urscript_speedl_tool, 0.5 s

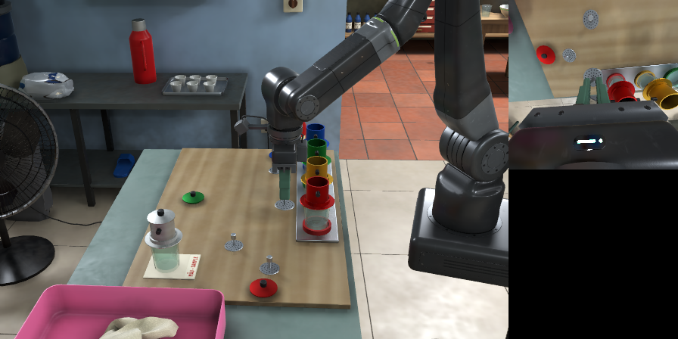R 50 589 1008, 0 100 0, 8 0 100, 11. Base. Camera 748, -1 47 88, 100 2 0

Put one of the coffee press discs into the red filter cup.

speedl(in_tool([-0.118, 0.123, -0.064, 0.00, 0.00, 0.00]), a=5)
rq_move(255)
set_base([0.000, 0.000, 0.000])
